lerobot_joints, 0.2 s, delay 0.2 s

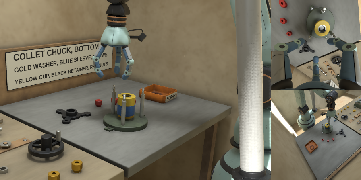R joints -19 2 107 -4 61 -98, 378 130 168, 0 0 -100, -49 87 0, 71, tips 0 -44 147, 37 22 146, -38 22 146. Torso joints 192. Base. Camera -313 936 434, 57 -77 -29, -79 -61 6
{"j1.pos": -19.3, "j2.pos": 2.2, "j3.pos": 107.0, "j4.pos": -3.7, "j5.pos": 60.9, "j6.pos": -98.4, "grip.pos": 50, "thumb_x.pos": 0.0, "thumb_y.pos": -43.9, "thumb_z.pos": 146.8, "index_x.pos": 37.4, "index_y.pos": 22.3, "index_z.pos": 146.2, "middle_x.pos": -37.6, "middle_y.pos": 21.9, "middle_z.pos": 146.5, "t1.pos": 191.8, "forward.pos": 0.0, "left.pos": 0.0, "turn_left.pos": 0.0}

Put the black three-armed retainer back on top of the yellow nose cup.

{"j1.pos": -21.2, "j2.pos": 16.5, "j3.pos": 86.8, "j4.pos": -3.7, "j5.pos": 66.9, "j6.pos": -98.5, "grip.pos": 50, "thumb_x.pos": 0.0, "thumb_y.pos": -43.9, "thumb_z.pos": 146.9, "index_x.pos": 38.2, "index_y.pos": 22.6, "index_z.pos": 146.3, "middle_x.pos": -37.5, "middle_y.pos": 21.9, "middle_z.pos": 146.5, "t1.pos": 191.8, "forward.pos": 0.0, "left.pos": 0.1, "turn_left.pos": 0.0}
